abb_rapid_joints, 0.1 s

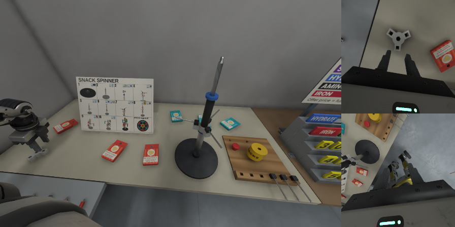R joints 139 58 -98 126 -50 102 100, 276 -206 372, 2 0 -100, -50 -87 -1, 51. L joints 101 106 -119 81 -105 73 97, 207 688 63, -11 22 -97, 89 45 0, 39. Torso joints 443. Base. Head 20 40. Camera 120 29 506, 72 26 -64, 34 -94 0
T_ROB_R: MoveAbsJ [139.5,57.9,-97.9,126.1,-49.6,101.6,100.3], vmax, fine, tool0;
T_ROB_R: g_MoveTo 51.2;
T_ROB_L: MoveAbsJ [101.3,105.8,-118.8,81.0,-105.0,73.3,97.1], vmax, fine, tool0;
T_ROB_L: g_MoveTo 38.8;
Set_torso [443.4];
Set_base [0.0,0.0,0.0];
Set_head [19.9,40.1];

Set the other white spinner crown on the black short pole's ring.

T_ROB_R: MoveAbsJ [139.5,60.7,-97.8,126.1,-49.0,103.9,98.9], vmax, fine, tool0;
T_ROB_L: MoveAbsJ [100.6,103.9,-121.1,76.6,-103.1,71.7,101.8], vmax, fine, tool0;
Set_base [0.1,0.1,0.0];
